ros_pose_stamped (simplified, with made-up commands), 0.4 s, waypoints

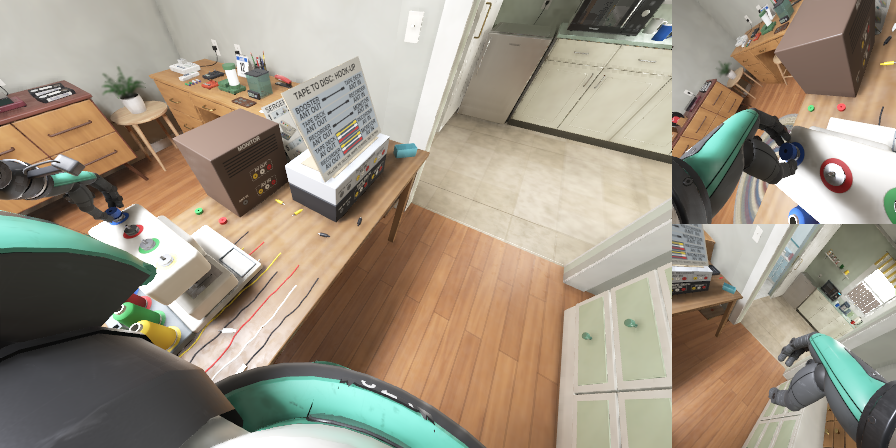R 314 -398 544, 14 -1 -99, 99 0 14, 44, tips 16 17 125, 24 76 125, 6 76 125, -10 40 66, -21 39 59. L 249 658 264, -1 0 -100, -82 -57 1, 30, tips 15 -24 125, 23 -69 125, 6 -69 126, -10 -40 66, -21 -39 58. Base. Head 20 48. Camera 93 27 644, 59 23 -77, 34 -94 -2
right_pose: {position: {x: 0.3142, y: -0.3979, z: 0.5443}, orientation: {x: 0.704, y: 0.707, z: 0.048, w: 0.052}}
right_gripper: {position: 0.0436}
right_thumb: {thumb_x: 0.0155, thumb_y: 0.0175, thumb_z: 0.1245}
right_index: {index_x: 0.0242, index_y: 0.0762, index_z: 0.1252}
right_middle: {middle_x: 0.0065, middle_y: 0.0760, middle_z: 0.1247}
right_ring: {ring_x: -0.0102, ring_y: 0.0404, ring_z: 0.0661}
right_little: {little_x: -0.0211, little_y: 0.0391, little_z: 0.0593}
left_pose: {position: {x: 0.2493, y: 0.6577, z: 0.2638}, orientation: {x: 0.887, y: -0.462, z: -0.005, w: 0.001}}
left_gripper: {position: 0.0300}
left_thumb: {thumb_x: 0.0153, thumb_y: -0.0241, thumb_z: 0.1245}
left_index: {index_x: 0.0232, index_y: -0.0692, index_z: 0.1250}
left_middle: {middle_x: 0.0063, middle_y: -0.0690, middle_z: 0.1256}
left_ring: {ring_x: -0.0096, ring_y: -0.0404, ring_z: 0.0655}
left_little: {little_x: -0.0214, little_y: -0.0390, little_z: 0.0584}
base: {forward: 0.0000, left: 0.0000, turn_left: 0.000}
head: {pan: 0.349, tilt: 0.838}

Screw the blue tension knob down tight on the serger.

right_pose: {position: {x: 0.3143, y: -0.3980, z: 0.5443}, orientation: {x: 0.704, y: 0.707, z: 0.048, w: 0.051}}
right_gripper: {position: 0.0440}
right_thumb: {thumb_x: 0.0155, thumb_y: 0.0173, thumb_z: 0.1245}
right_index: {index_x: 0.0242, index_y: 0.0763, index_z: 0.1252}
right_middle: {middle_x: 0.0064, middle_y: 0.0755, middle_z: 0.1247}
right_ring: {ring_x: -0.0103, ring_y: 0.0405, ring_z: 0.0654}
right_little: {little_x: -0.0206, little_y: 0.0389, little_z: 0.0591}
left_pose: {position: {x: 0.2508, y: 0.6591, z: 0.2637}, orientation: {x: 0.985, y: -0.172, z: -0.006, w: 0.001}}
left_gripper: {position: 0.0299}
left_thumb: {thumb_x: 0.0151, thumb_y: -0.0242, thumb_z: 0.1245}
left_index: {index_x: 0.0232, index_y: -0.0688, index_z: 0.1255}
left_middle: {middle_x: 0.0060, middle_y: -0.0692, middle_z: 0.1257}
left_ring: {ring_x: -0.0097, ring_y: -0.0405, ring_z: 0.0656}
left_little: {little_x: -0.0211, little_y: -0.0391, little_z: 0.0590}
